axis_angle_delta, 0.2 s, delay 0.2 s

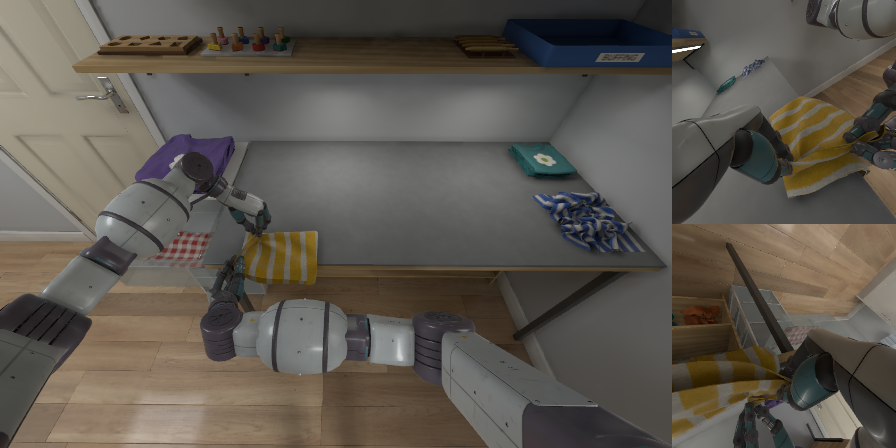R 585 285 837, 100 -10 0, 8 75 -66, 0, tips 20 48 153, 31 62 155, 6 61 155. L 708 253 842, -2 -5 -100, -1 100 -5, 0, tips 22 -49 154, 31 -65 156, 6 -62 154. Base. Head 0 49. Camera 163 0 1493, 66 0 -75, 0 -100 0

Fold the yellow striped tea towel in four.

right position: -0.4 0.6 -0.5; rotation: -0.94 -0.04 0.35 0.6; thumb: 0.7 3.9 -1.9; index: -0.4 -2.7 -1.3; middle: 0.1 -1.3 -0.8
left position: 0.0 0.1 -0.4; rotation: 0.99 -0.16 -0.02 2.8; thumb: 0.4 -3.9 -1.9; index: -0.3 2.8 -1.3; middle: 0.1 1.2 -0.6
base: 0.0 0.0 0.0
head: 0.0 -0.1
